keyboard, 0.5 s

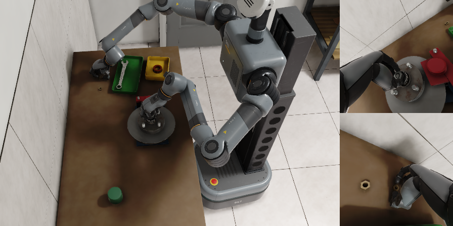R -358 1427 1310, 0 100 1, -91 0 41, 13, tips 18 26 108, 26 67 109, 6 44 75, -13 40 67. L -76 1295 967, 0 100 0, 94 0 34, 19, tips 17 -29 123, 25 -66 124, 6 -64 124, -14 -43 56. Base. Camera 1426, 1 80 60, 100 -1 0

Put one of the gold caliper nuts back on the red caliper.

R> f1 x9 thumb 0 2 0 index -1 -6 -1 L> x15
